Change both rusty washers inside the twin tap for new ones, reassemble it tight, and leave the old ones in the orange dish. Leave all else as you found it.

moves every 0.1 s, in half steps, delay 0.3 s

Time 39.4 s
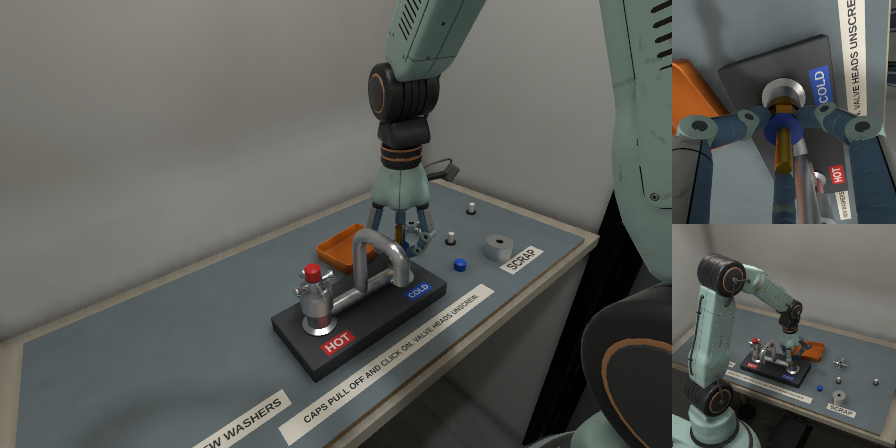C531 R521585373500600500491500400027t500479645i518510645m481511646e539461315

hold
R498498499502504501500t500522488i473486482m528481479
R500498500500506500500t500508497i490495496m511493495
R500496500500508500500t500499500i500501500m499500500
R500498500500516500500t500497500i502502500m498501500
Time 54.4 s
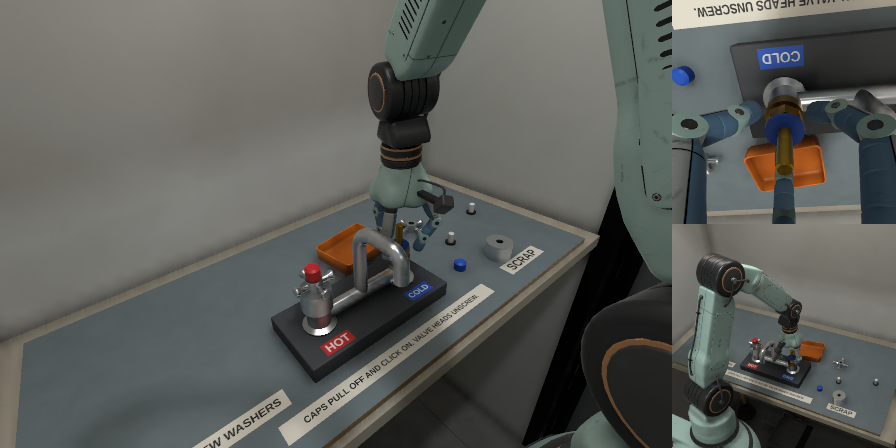C531 R521585373500600500400500509045t500470646i526516646m473516647e539461315

R500500500500604500500
R500500500500602500500
R500500500500604500500
R500500500500604500500
R500500500500604500500
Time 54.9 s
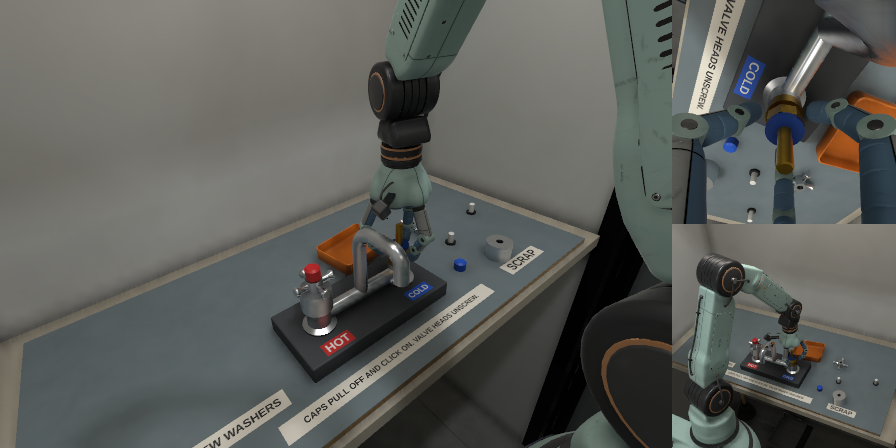C531 R521585373500600500452500588045t500470646i526516646m473516647e539461315

R500500500500604500500
R500500500500604500500
R500500500500606500500
R500500500500600500500
R500500500500580500500
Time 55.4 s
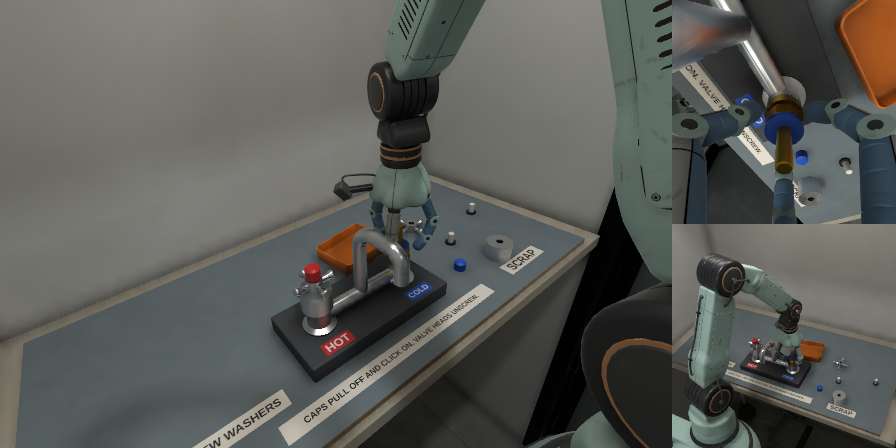C531 R521585373500600500547500588045t500470646i526516646m473516647e539461315

R500500500500554500500
R500500500500530500500
hold
hold
R500500500500496500500t500505500i496497500m505497500
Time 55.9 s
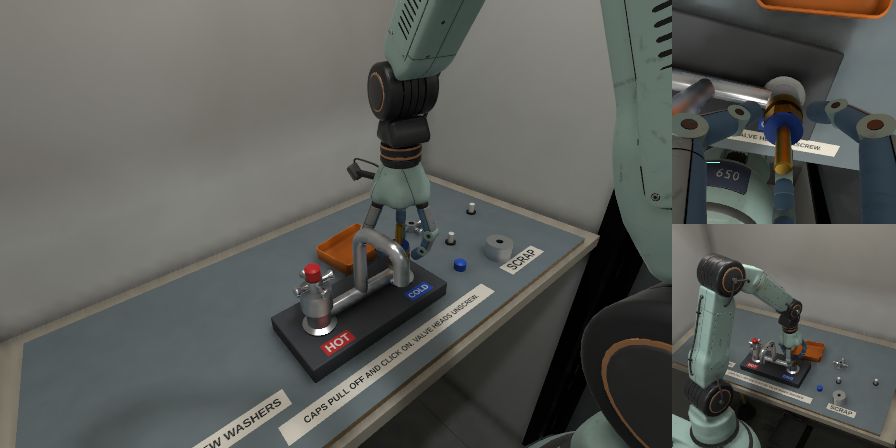C531 R521585373500600500596500528045t500470646i526516646m473516647e539461315

R500500500500494500500t500511500i491494500m510494500
Rt500512500i491494500m510494500
R500500500502494501500t500507500i493496500
R500500500500472500500t500509495i489494494m511493493
R501500498500446500500t500520488i475485483m525486482
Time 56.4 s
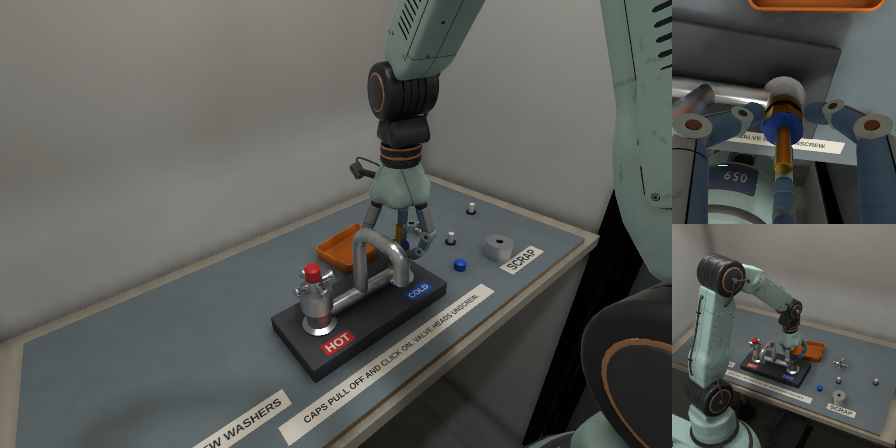C531 R521585373500600500597500526036t500475646i523513646m477513647e539461315

R501500498500420500500t500531480i464478470m536480470
R501498498500404500500t500528483i467480474m533481474
R501498498500398500500t500528483i467480474m533481474
R500498500500398500500t500529482i466479472m534479472
R501496498500396500500
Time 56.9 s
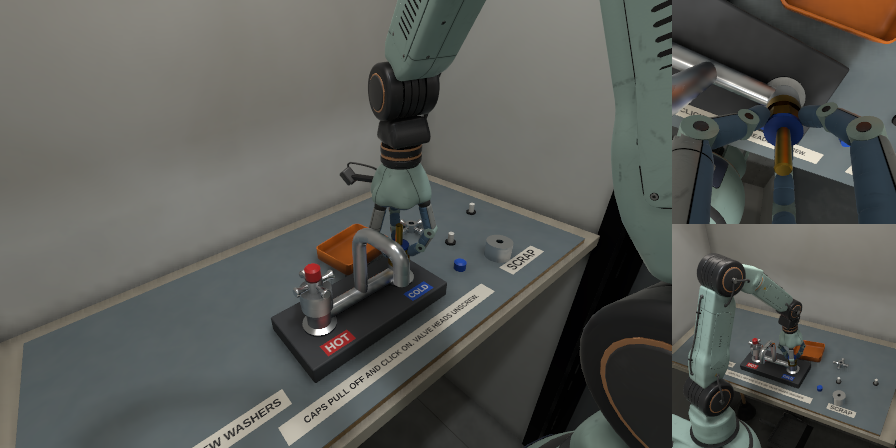C531 R520585373500600500580500559027t500478646i519512646m482511645e539461315

R501496498500396500500i466478472
R501498498500396500500
R501496498500396500500
R501496498500396500500
R500498500500396500500
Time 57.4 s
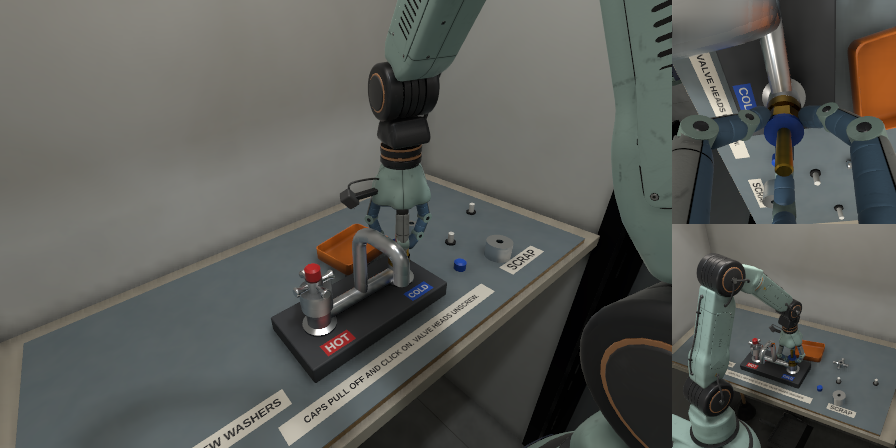C531 R520585373500600500497500600027t500479645i519512645m482511645e539461315

R500496500500398500500
R500496500501396498500
R500498500501396498500
R501496498500396500500
R500496500500398500500
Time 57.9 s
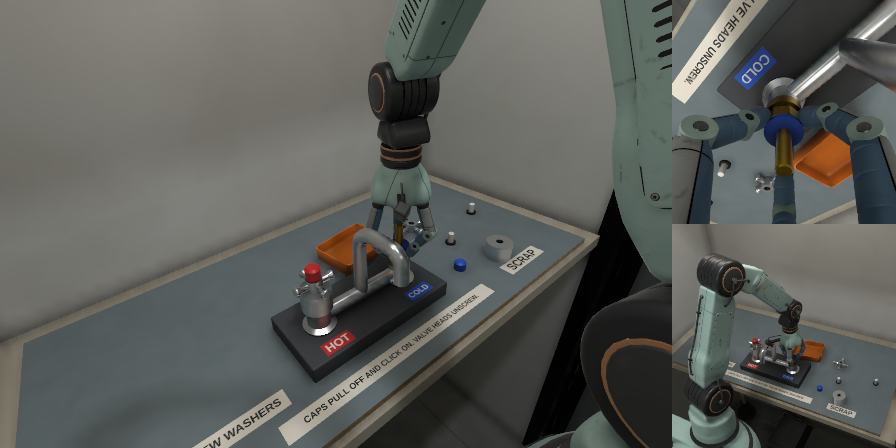C531 R520585373500600500416500554027t500479645i519512645m482511645e539461315

R500496500500398500500
R500496500500396500500
R500496500500396500500
R500496500500398500500
R500494500500398500500
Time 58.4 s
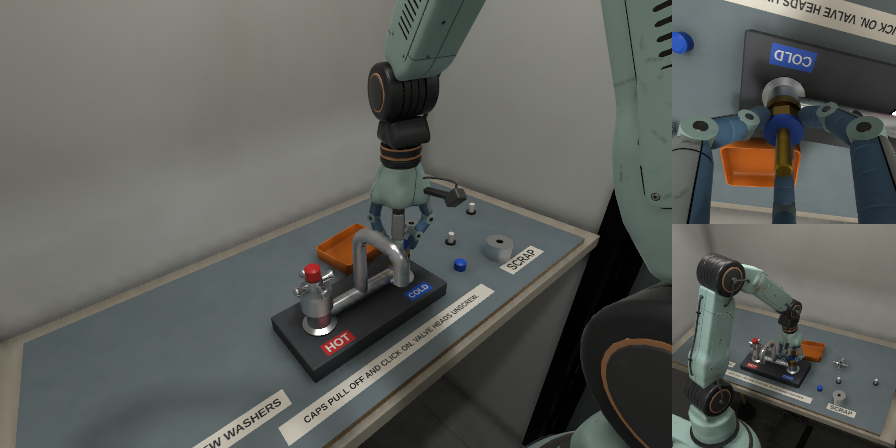C531 R520585373500600500408500460027t500479645i519512645m482511645e539461315

R500494500500398500500
R500494500502404501500
R501498498500440500500
R501500498500478500500
R500500500t500527484i469479475m532480476
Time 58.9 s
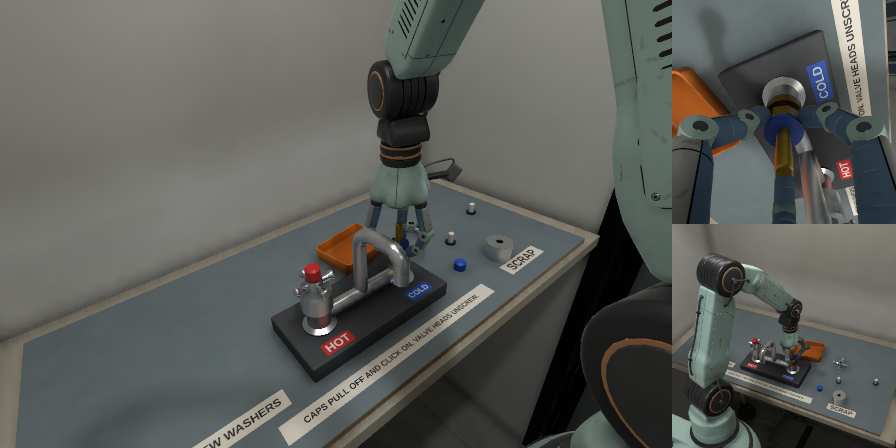C531 R520584373500600500482500402027t500479645i519511645m482511645e539460315

Rt500521489i475482482m525484483
R500496500t500520489i476483483m524484484
R500484500
R500470500m524485484
R497448500500502500500
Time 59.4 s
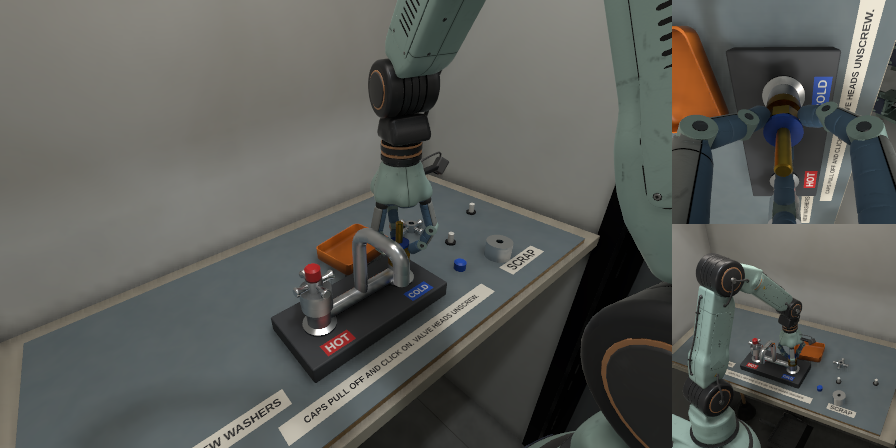C531 R520584373500600500509500400028t500478645i519511645m482511645e539460314

R494432500500504500500t500525487i472482480m528484481
R489422501500506500500t500528484i469480476m531482477
R483428501500510500500t500530482i466479472m534480473
R476446503498514499500
R466464506498518499500
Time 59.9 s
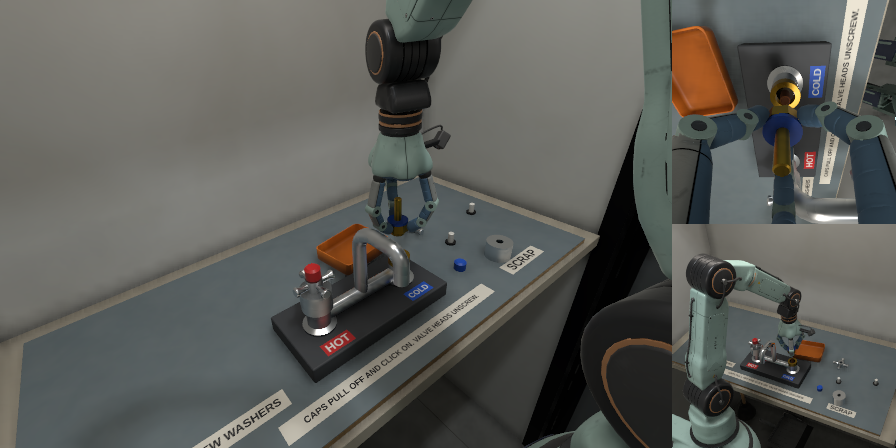C531 R520571373500600500507500400027t500477645i519510645m482510645e541458308

R459478508500522500500
R452484507500526500500
R435494508500536500500
R417506511500548500500
R412532511499550502500
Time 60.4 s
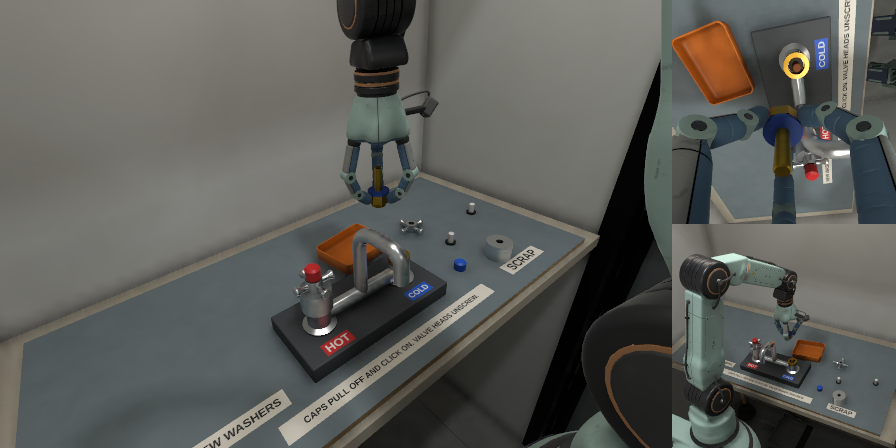C531 R511560375500600500490500400027t500478645i519510645m482510645e542457304

R414556511500548503500
R423574510502544501500
R430584508502542501500
R430592508500540503500
R430594508500540503500m533479473
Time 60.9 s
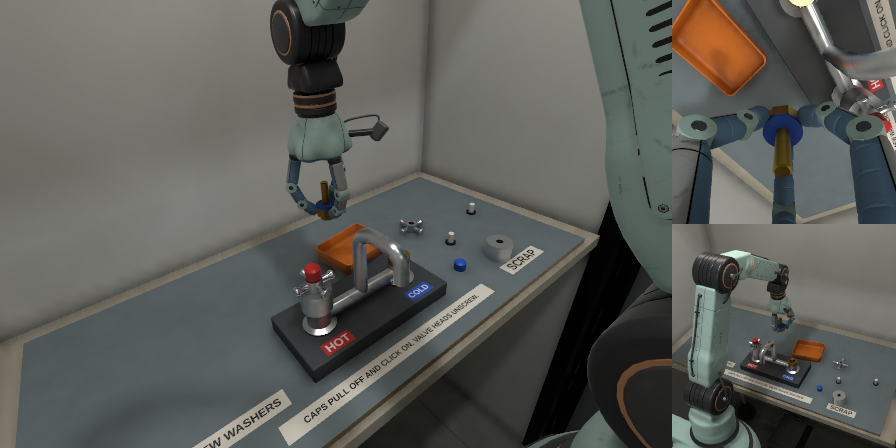C531 R489568378501600500450500414027t500478645i519510645m482510645e533461314

R440588509500536500500
R452582507500528500500
R469576502502518501500
R485566503502510501500
R496544502
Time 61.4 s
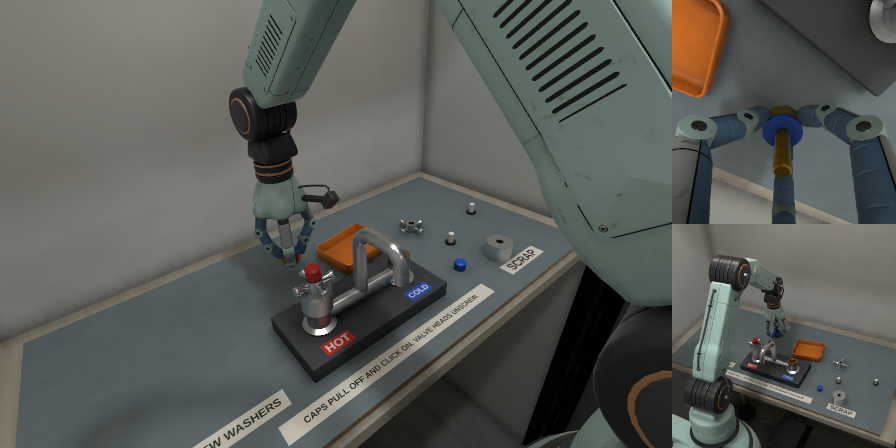C531 R471592380501600499423500437027t500478645i519510645m482510645e517474327

R500524500
hold
hold
R500502500
hold
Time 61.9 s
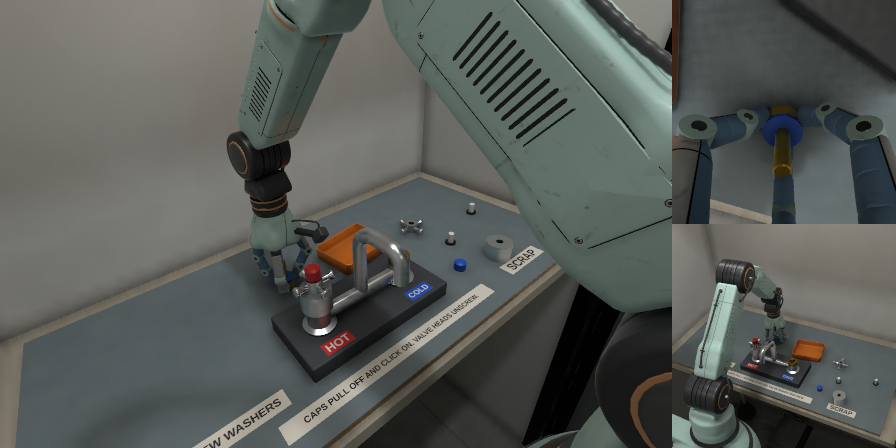C531 R468605380501600500419500442027t500478645i519510645m482510645e510482333

Rm532479474
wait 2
R500500500t500516493i481488489m518488490
R500498500t500501500i499500500m501500500
R500498500t500498500i502501500m499501500
R500494500t500496500i503502500m497502500
R500482500t500496500i503501500m497502500
R500470500
R500458500i503502500m496502500
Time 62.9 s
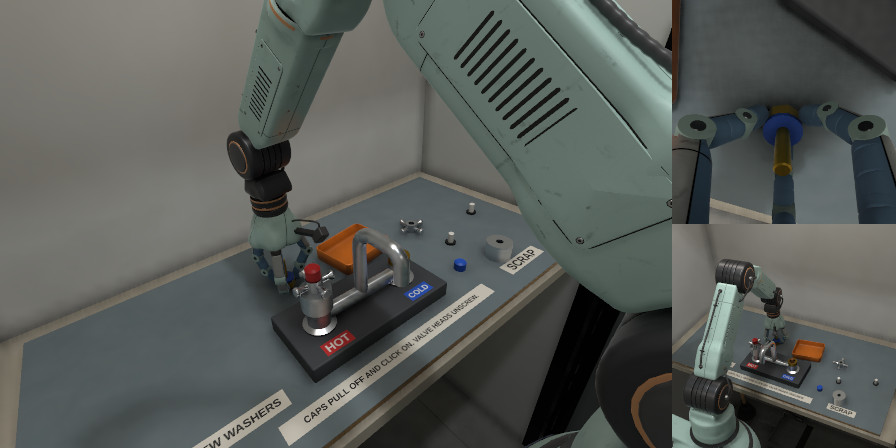C531 R468604380500600500419500442031t500476646i521512646m480511646e510482333

R500450500t500498500
R500448500i502502501m497502501
R503448500t500498501i502501501
R514442499
R528434498i501501500m499501500
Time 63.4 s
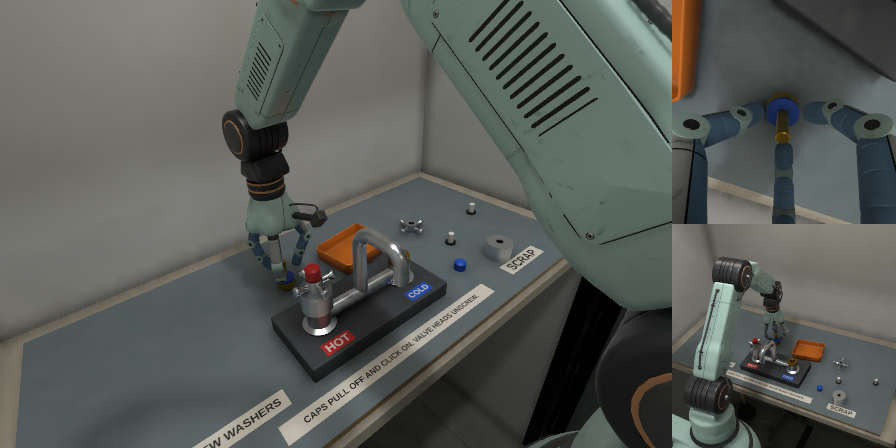C531 R468595380500600500419500442040t500472646i525514646m476514646e513478330

R548434493
R565436492
R579432491
R588426489
R597430488
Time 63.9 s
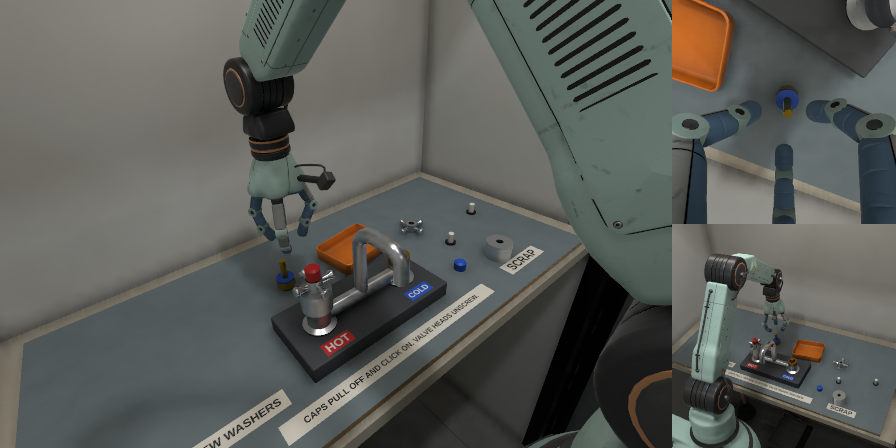C531 R474579379500600500419500442045t500470647i527515646m474515647e521469323

R601444486
R598468486
R590492490
R572508493
R549516495
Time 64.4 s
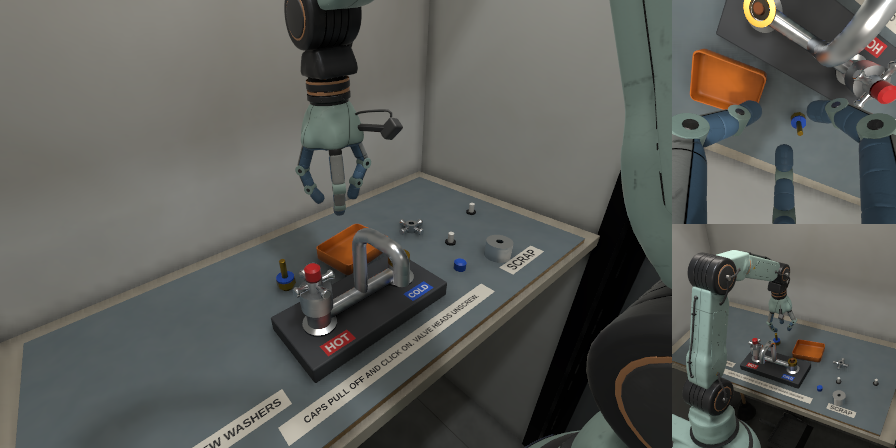C531 R499561376500600500419500442045t500470647i527516646m473516647e537459309

R538530496
R532546496
R524572497
R517588499
R508574499
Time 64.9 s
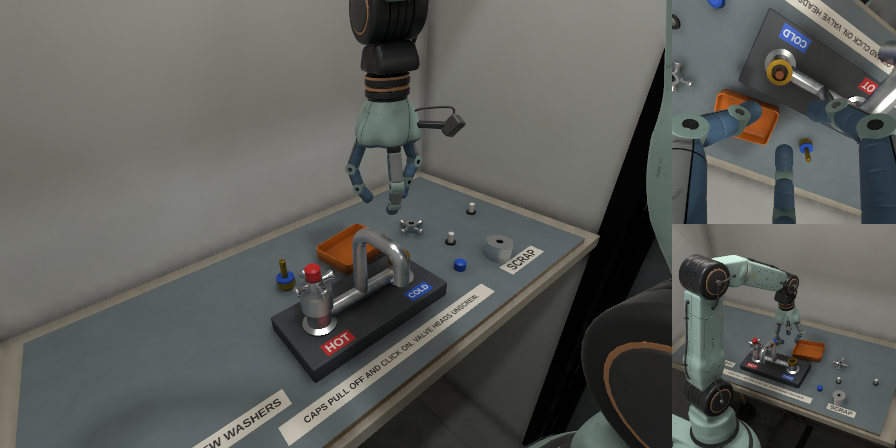C531 R516563374500600500419500442045t500470647i527516646m473516647e543456303

R503548500
R501522498
hold
hold
hold
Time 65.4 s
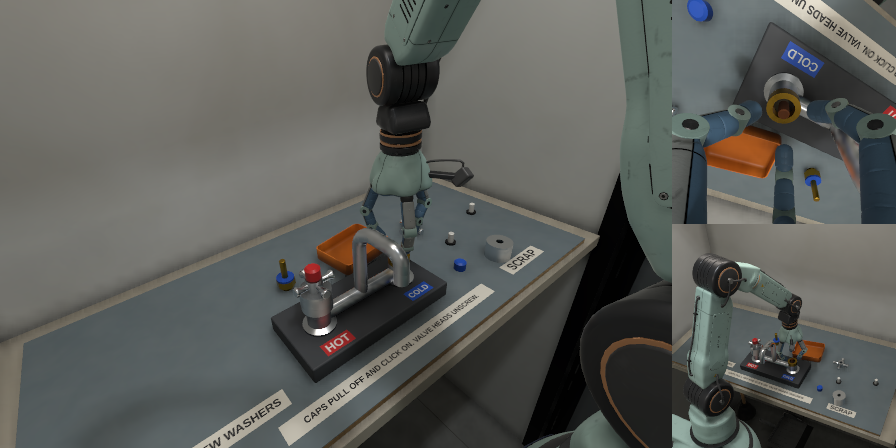C531 R520581373500600500419500442045t500470647i527516646m473516647e540459312

hold
R500506500t500506500i496498500m504497500
R500512500
R500512500t500506500i496498500m504497500
R500510500t500506500i496498500m504498500
R500508500t500506500i496498500m504498500
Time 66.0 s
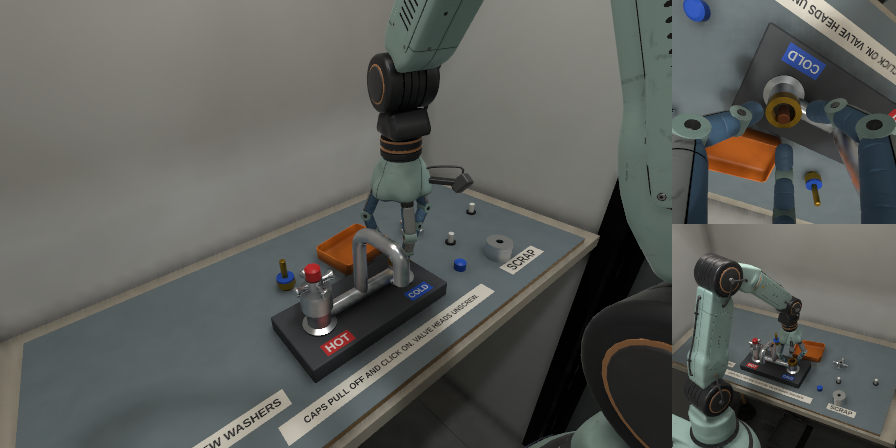C531 R521583373500600500419500442041t500473647i525515646m475514647e540460313

R500506500t500506500i496498500m504498500
R500504500t500506500i496498500m504498500
R500504500t500506500i496497500m504498500
R500504500t500506500i496497500m504498500
R500504500t500506500i496497500m504497500
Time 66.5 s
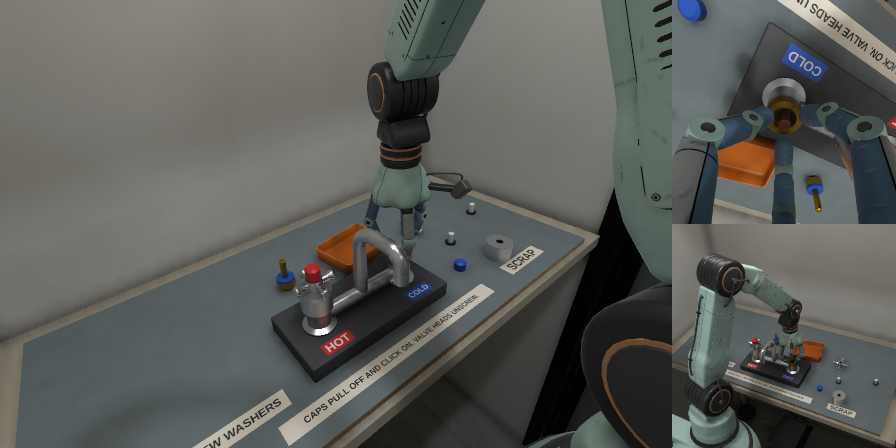C531 R521585373500600500419500442026t500482647i520512646m481511647e539461315

Rt500506500i496498500m504497500
Rt500506500i496498500m504497500
Rt500506500i496498500m505498500
R500502500t500501499i496498500m503499500
Rt500504498i497498499m504498498
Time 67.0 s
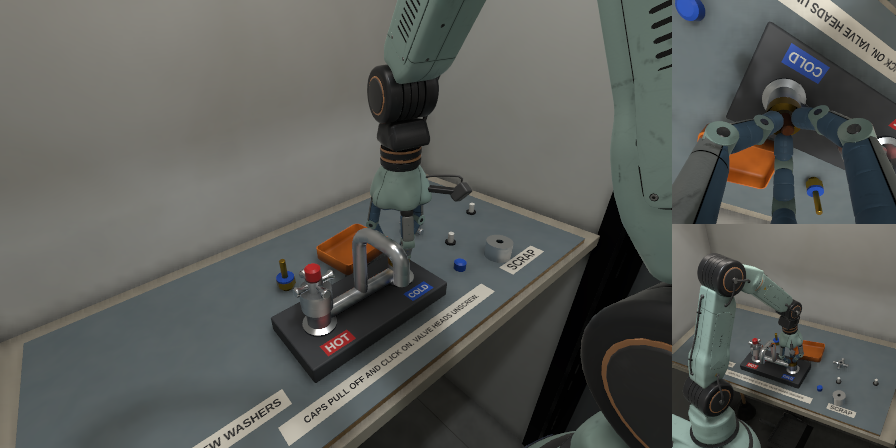C531 R521586373500600500419500442011t500491647i514508647m486508647e539461316

Rt500509495i491495495m510494494
Rt500513493i486492491m515491491
Rt500514492i484491489m517490489
R500498500t500511494i487493492m514492492
R500484500t500508495i490494494m512495493
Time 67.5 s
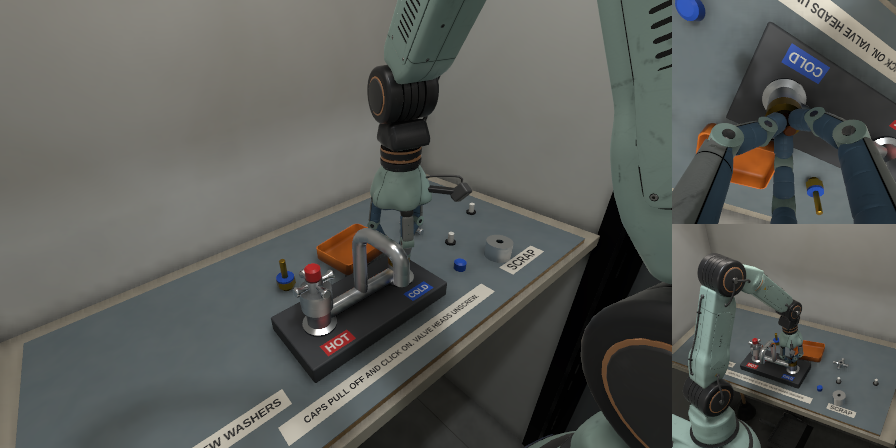C531 R521586373500600500419500442006t500494647i512507647m488506647e539461316

R499470502t500508496
R492462509
R483464520i488493493m512495493
R470484532t500510494i486493492m514494492
R458508546t500509495i488494493m512495493
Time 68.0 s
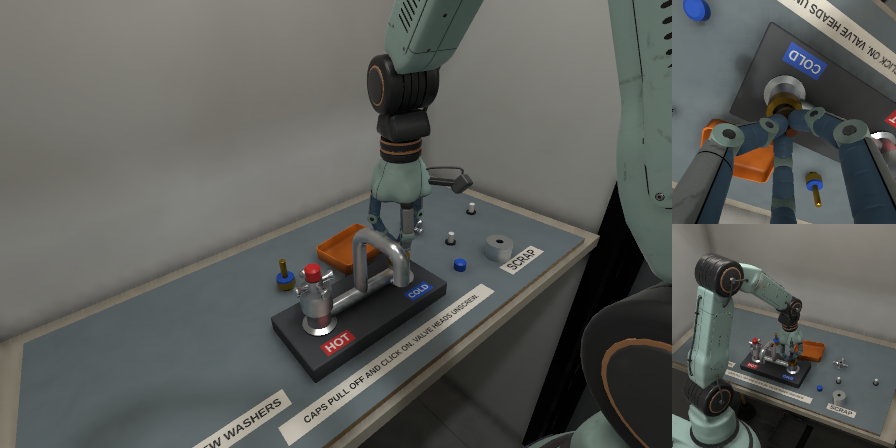C531 R520582374500600500419500442004t500495646i512506646m489505646e539460314

R445526561t500508496i488494494m511495494
R438538570
R435550573i487494493m512494494
R439558569t500510495i486493492m514493493
R454548550t500511494i484492490m515492491
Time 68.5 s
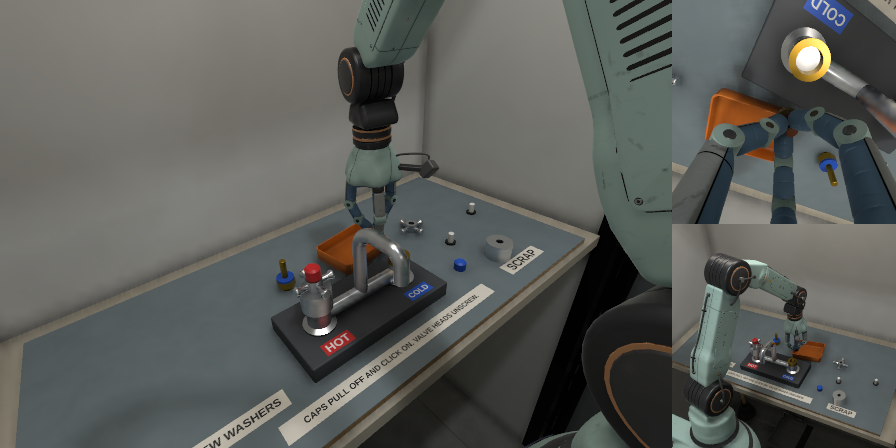C531 R510582386501600499419500442004t500495646i512506646m489506646e535464321

R474530530i483491490m516492490
R488514514t500509495i486492492m514493492
Rt500507496i488494494m512495494
hold
R500500500502500501500i488494493
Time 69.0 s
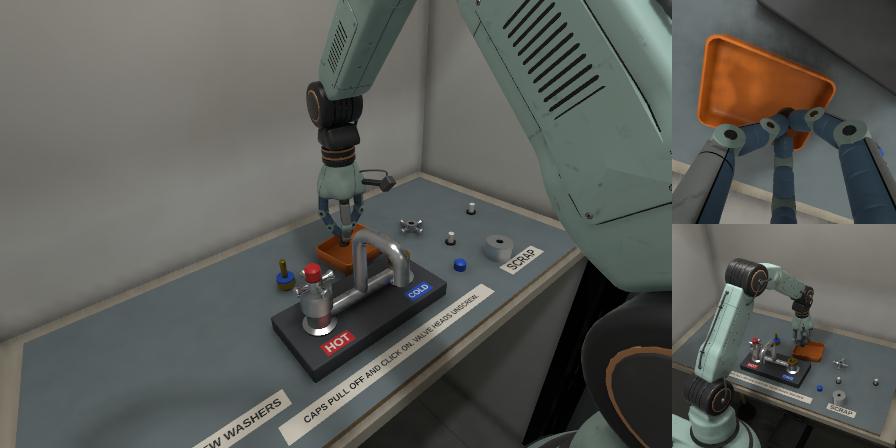C531 R498593400501600499419500442004t500496646i511507646m489506646e526477337

hold
hold
R502510501
R503524503
R503534503
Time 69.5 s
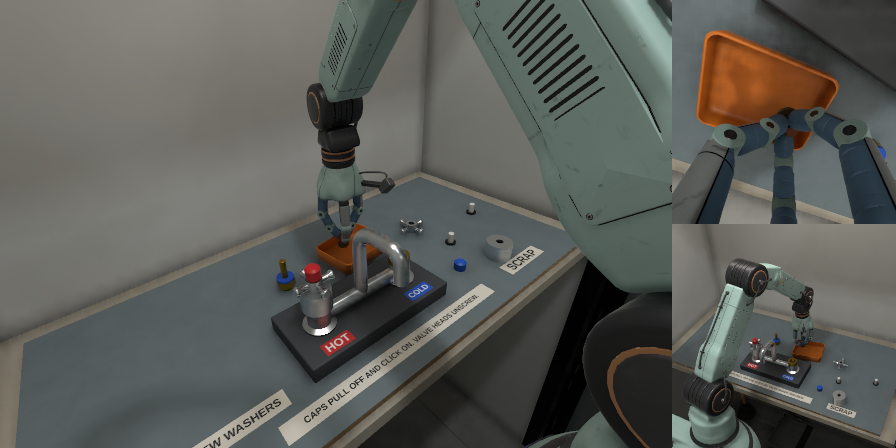C531 R497594400500600500419500442004t500496646i512507646m489506646e526477337

R502536501
R500528500
R498516499
R500508497
R501504498i487495493m513495493
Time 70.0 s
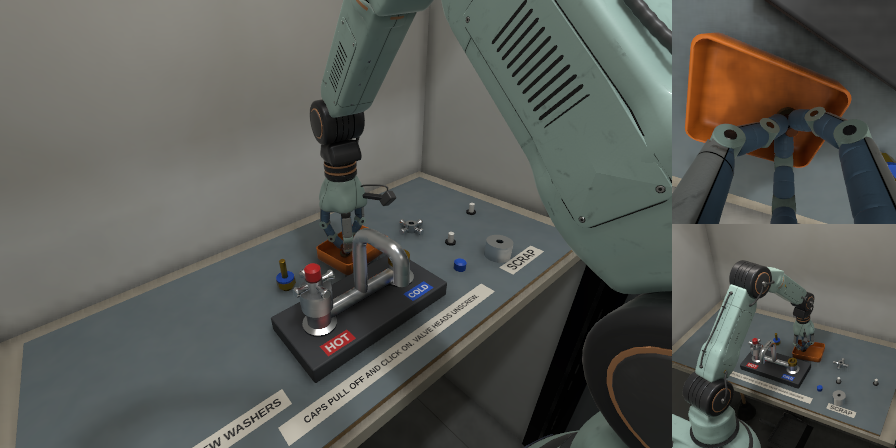C531 R498601400500600500419500442004t500496646i512507646m489506646e524480340

Rt500509495i485494492m515494492
Rt500510494i484493490m516493490
Rt500508496i487494493m513494493
R500500497t500503499i495498498m504498498
R498498499t500499500i501501500m499501500
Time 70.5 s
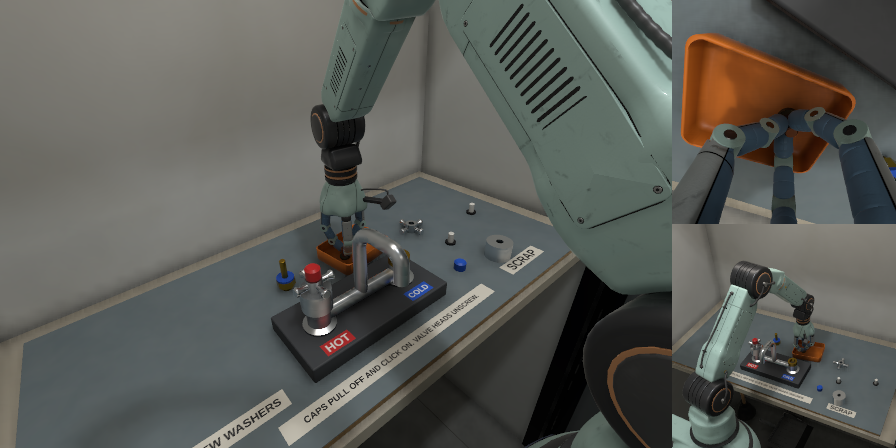C531 R498602400500600500419500442004t500496646i511506646m489506646e524481341

R500498500t500497500i503502500m497502500
R500496500t500495500i504502500m496503500
R500484500t500478500i515509500m486509500
R501472498t500480500i513508500m488507500
R507462501i507504500m493504500
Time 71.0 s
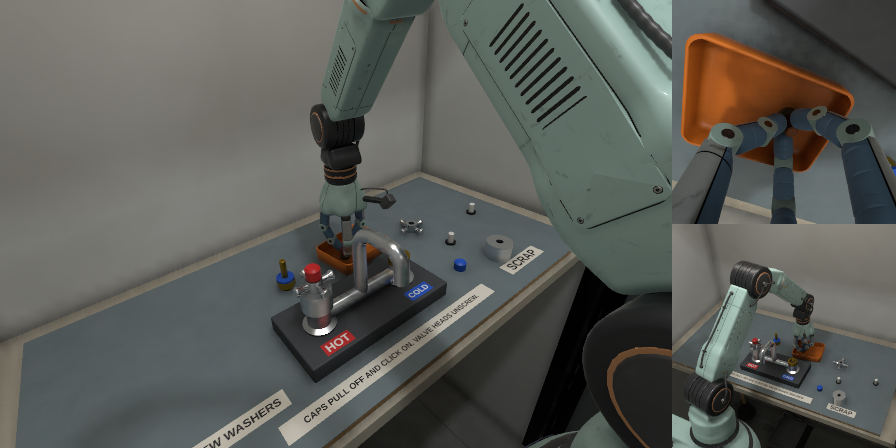C531 R498602400500600500419500442009t500493646i514508646m487507646e524481341

R516458503i500500501
R533470504
R552486507i499499500
R570502510
R583508513
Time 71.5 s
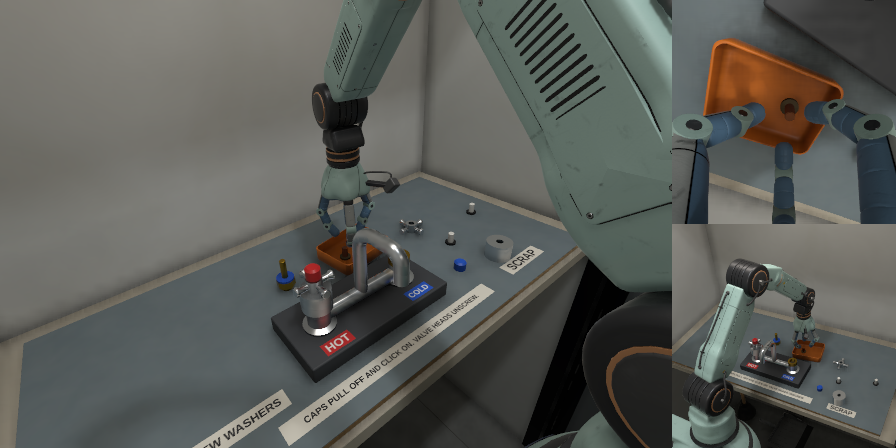C531 R500593400500600501419500442039t500473646i525514647m476514646e526477338

R596512514
R605514516
R610516515
R610514515
R603514514
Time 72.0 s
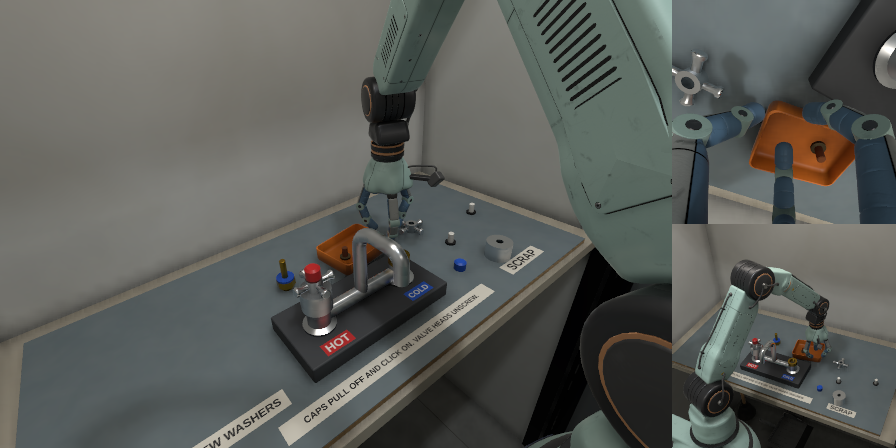C531 R522594403500600500419500442039t500472646i524513646m476514646e535475338

R595514512
R569510509
R544504506
R519502503
R504500501
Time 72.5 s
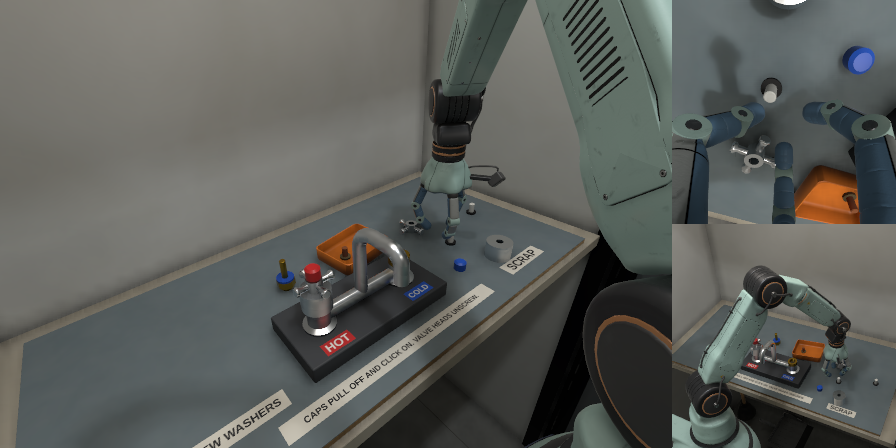C531 R550598407499600500419500442039t500472646i524513646m476514646e546476343

R500500500
hold
hold
R500510500t500505500i496498500m504498500
R500518500
R500522500t500505500i496498500m504498500
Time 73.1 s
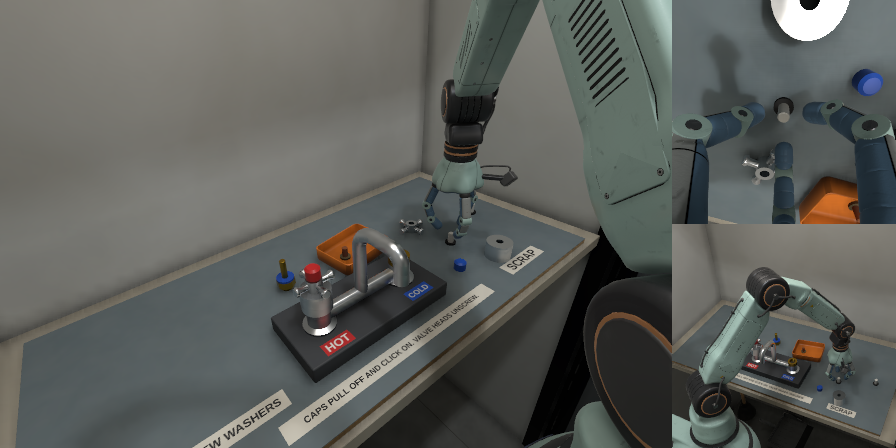C531 R554598407500600500419500442039t500472646i524513646m476514646e549477344

R500520500t500505500i496498500m504498500
R500512500t500504500i496498500m504498500
Rt500505500i496498500m504498500
Rt500505500i496498500m504498500
Rt500505500i496498500m504498500
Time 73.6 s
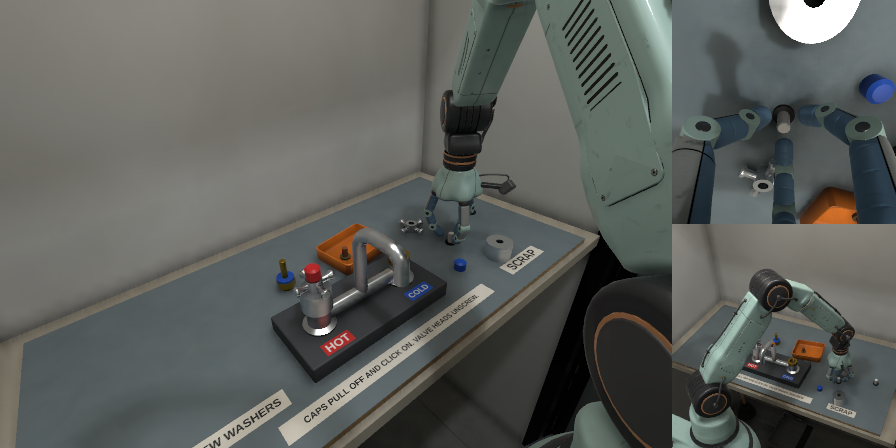C531 R554603407500600500419500442027t500480646i519511646m481511646e549479346

Rt500505500i496498500m504497500
Rt500505500i496497500m504497500
Rt500505500i496497500m504497500
Rt500505500i496497500m504498500
Rt500501499i498499499m502499499
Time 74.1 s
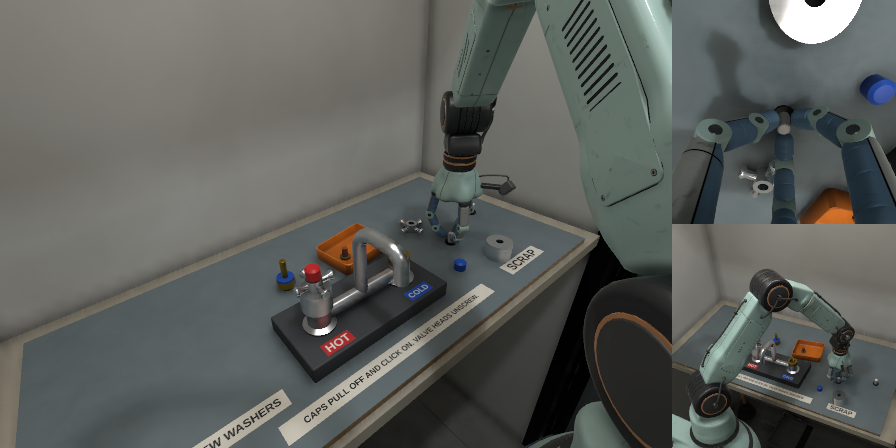C531 R554603408500600500419500442013t500487646i513508647m487508647e549479346

Rt500505496i492496495m508496495
Rt500510494i487493491m513492491
Rt500513493i484491490m516491490
hold
hold
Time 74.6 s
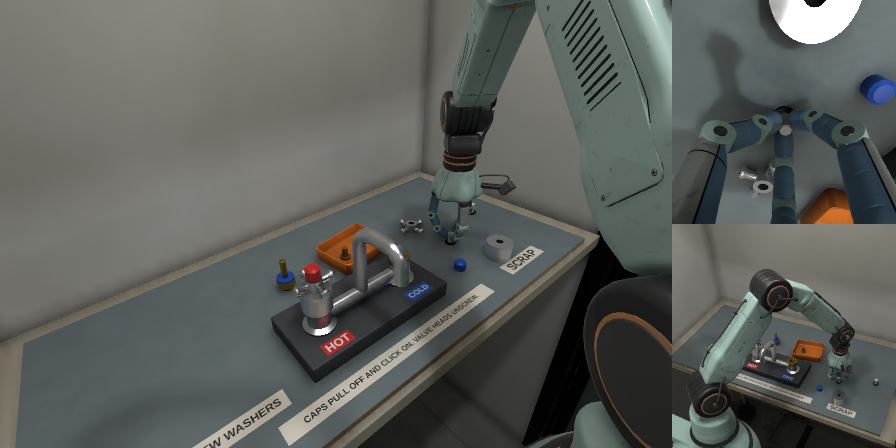C531 R554603408500600500419500442007t500490646i511506646m489506646e549479346

R500498500
R500486500
R498470499
R491456489
R478452476
R465456465
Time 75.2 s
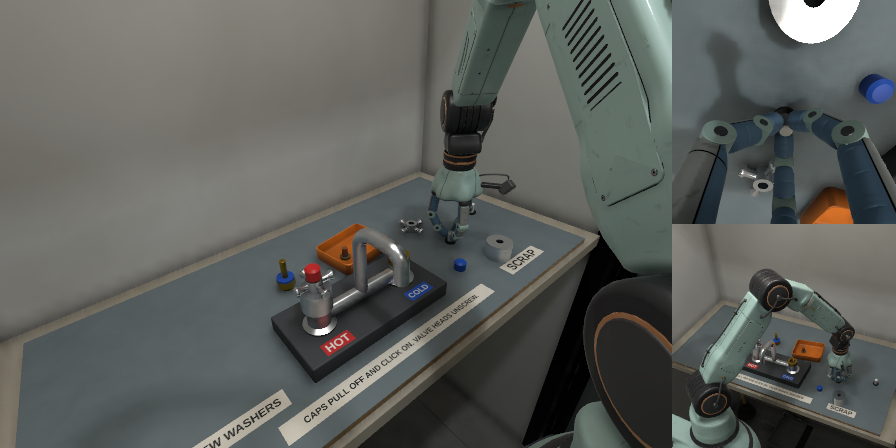C531 R554602408500600500419500442006t500491646i510506646m490506646e549478345

R455464454
R444466442
R432462432
R429460426
R429460426
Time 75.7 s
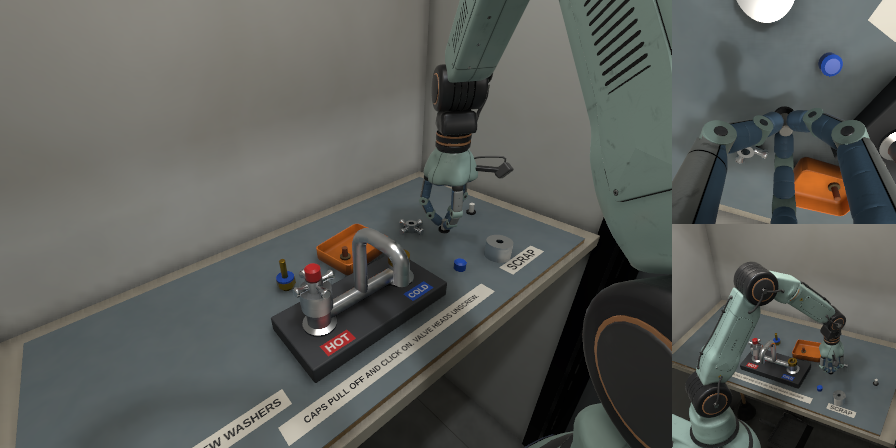C531 R547591400500600501419501442006t500491646i510506646m490506646e546470335

R439464435
R449472446
R455486457
R463502463
R475516476
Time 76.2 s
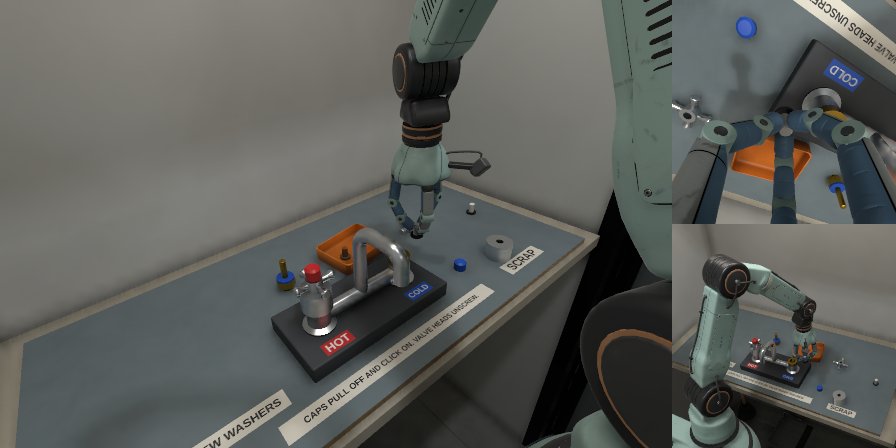C531 R529580381501600501419501442006t500491646i510506646m490506646e541461316

R489524491
R498518499
R500506500499500502500
hold
hold
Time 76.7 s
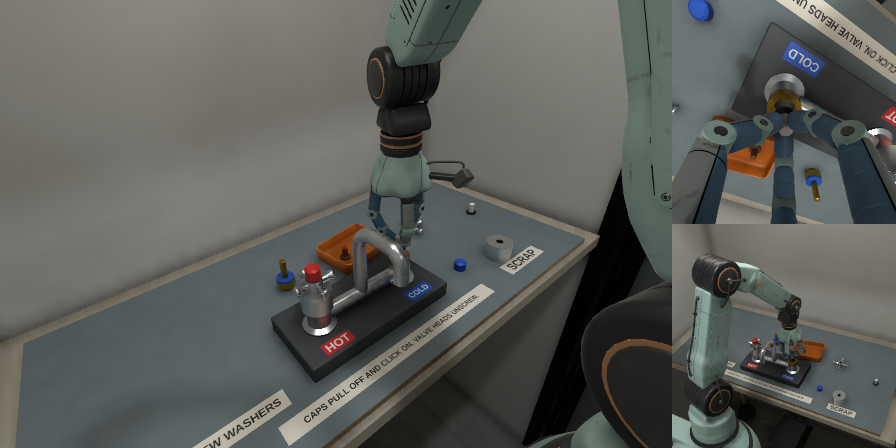C531 R520581373500600501419501442006t500491646i510506646m490506646e540459312

hold
R502502501
R502504501
R502506501
R502508501
R500508500
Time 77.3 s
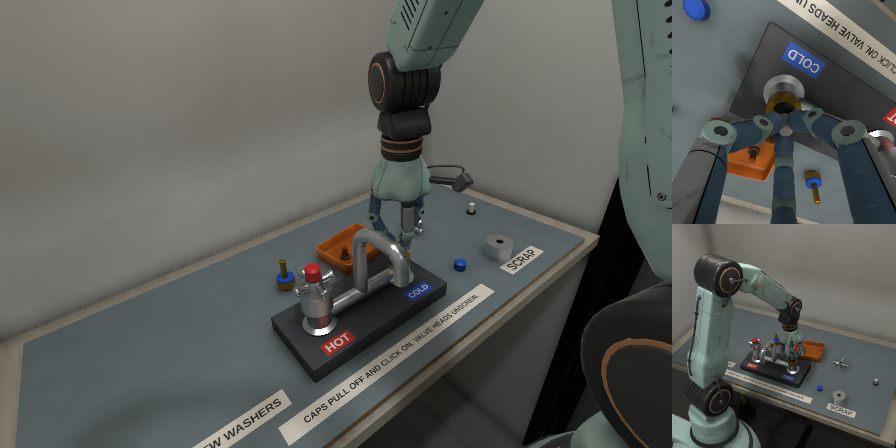C531 R521582373500600500419500442006t500491646i510506646m490506646e540460313

R500508500
R500510500
R500510500m515490491
R500510500
R501510498
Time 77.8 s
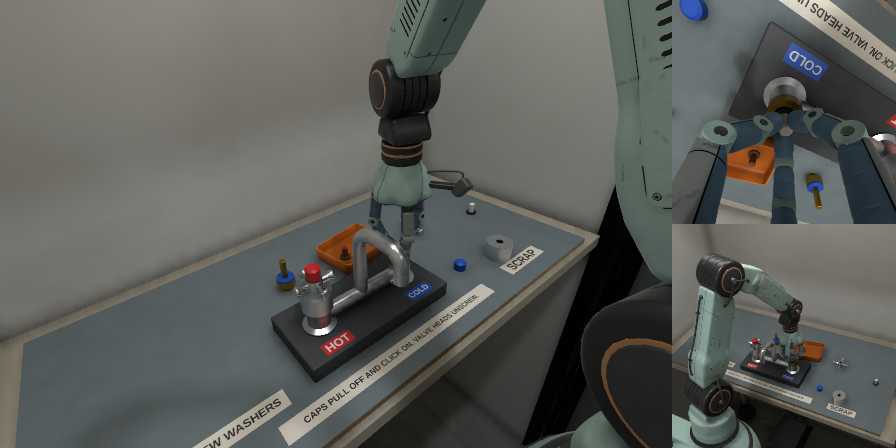C531 R521585374500600500419500442006t500491646i510506646m490506646e539460315

R501508498
hold
R500500500
hold
hold
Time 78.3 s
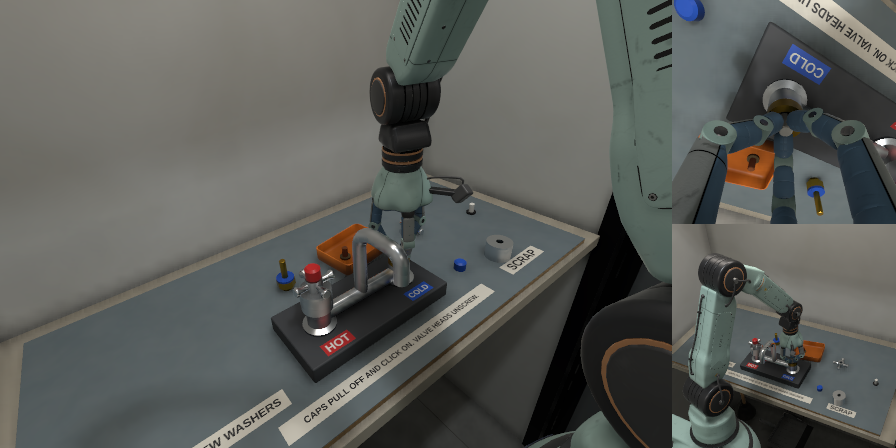C531 R521587373500600500419500442006t500491646i510506646m489506646e539461316

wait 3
R500498500t500506497i492495496m508495495
Rt500500499i499500500m501500500
R500498500t500498500i502501500m498501500
R500496500t500496500i503502500m497502500
R500484500t500489500i509505499m491505499
R500470500t500477500i520511500m481511500
R500458500t500478500i519511500m481511500
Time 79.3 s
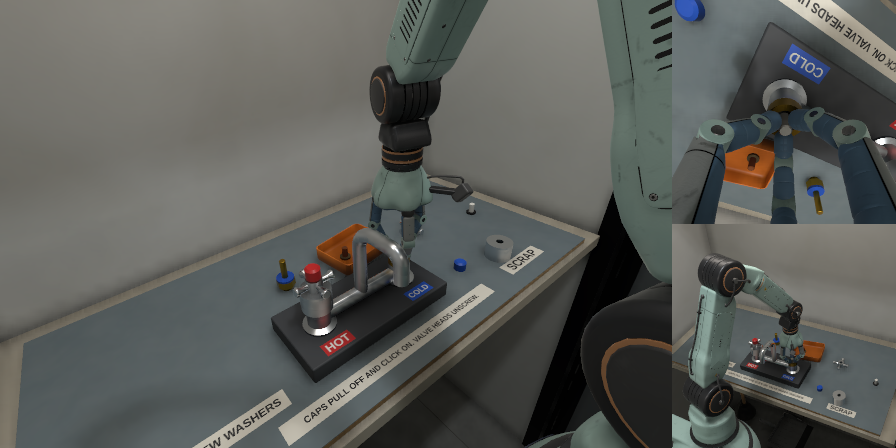C531 R521586373500600500419500442010t500488646i512507646m488507647e539461316

R500450500m487508501
R499440502t500494500
R496430502500498500500i502501500
R486428501500492500500
R472434502498484499500
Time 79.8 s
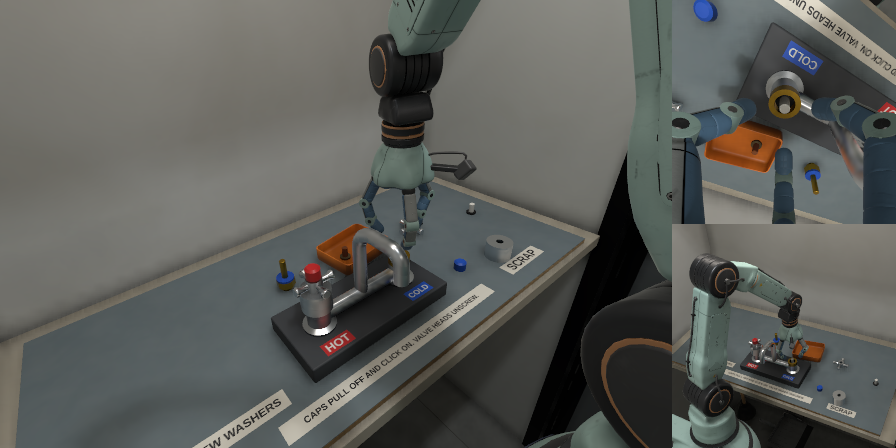C531 R521576373500600500419500442057t500464646i532518646m468518647e541459310

R447450507498470499500
R423468510500458500500
R405488513500448500500
R399510514500444500500
R405538513499448502500
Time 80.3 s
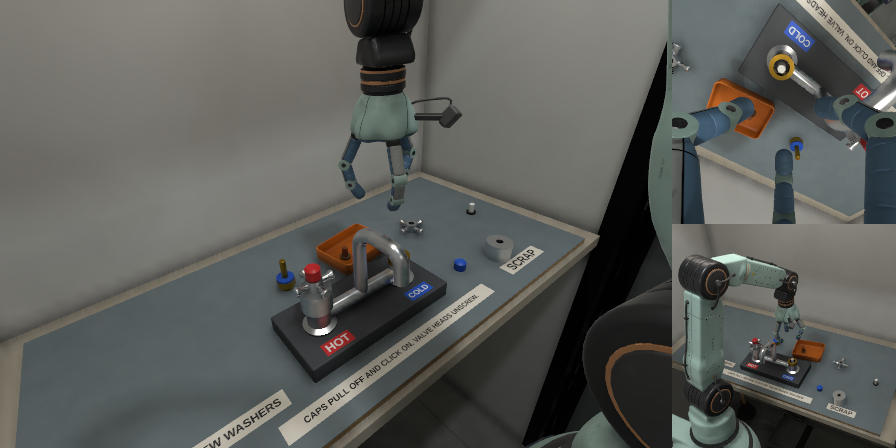C531 R512559375500600500430500429059t500462646i533519646m467519647e543456303

R413562510500452503500
R418580509500454503500
R423590510502456501500
R427590512502460501500
R433586508500464503500
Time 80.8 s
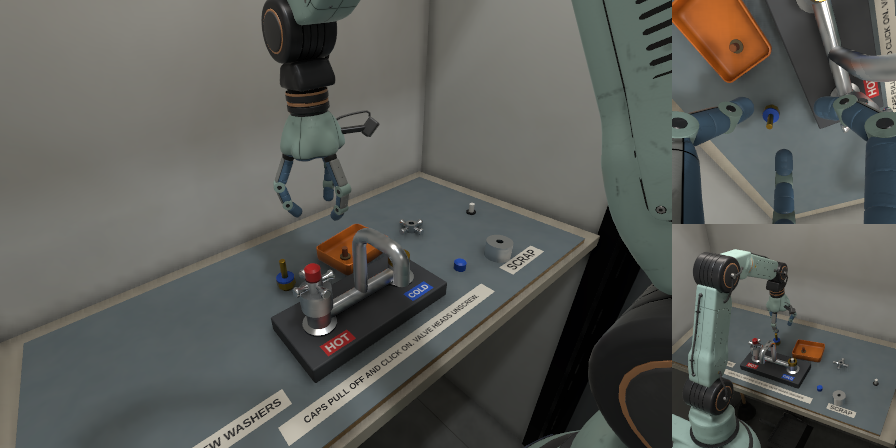C531 R486567378501600500472500404059t500462646i533519646m467519647e532462314

R449566507500472503500
R469542505502482501500
R486520501502492501500
hold
hold
